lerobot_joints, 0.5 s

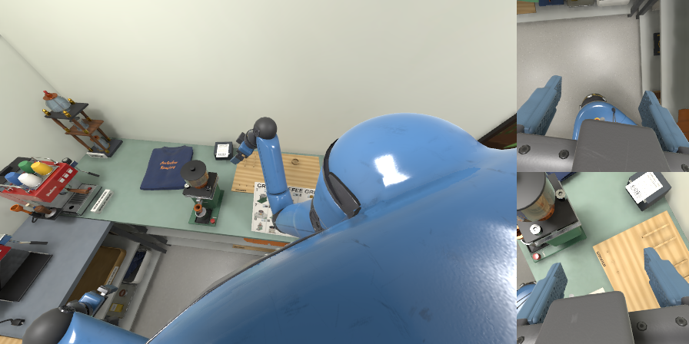R joints 18 13 128 20 -112 -36, 526 -286 1190, 53 17 -83, 47 -88 12, 94. L joints 30 -11 129 0 -98 0, 376 386 1038, 29 18 -94, 50 -86 -1, 94. Torso joints 831. Base. Head -38 55. Camera 87 -44 1746, 45 -35 -82, -62 -79 0
{"right_j1.pos": 18.1, "right_j2.pos": 13.3, "right_j3.pos": 128.3, "right_j4.pos": 20.3, "right_j5.pos": -111.9, "right_j6.pos": -35.6, "right_grip.pos": 100, "left_j1.pos": 29.7, "left_j2.pos": -11.0, "left_j3.pos": 128.9, "left_j4.pos": -0.5, "left_j5.pos": -98.0, "left_j6.pos": 0.2, "left_grip.pos": 100, "t1.pos": 831.2, "forward.pos": 0.0, "left.pos": 0.0, "turn_left.pos": 0.0, "pan.pos": -38.0, "tilt.pos": 55.0}

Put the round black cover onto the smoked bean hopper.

{"done": true}
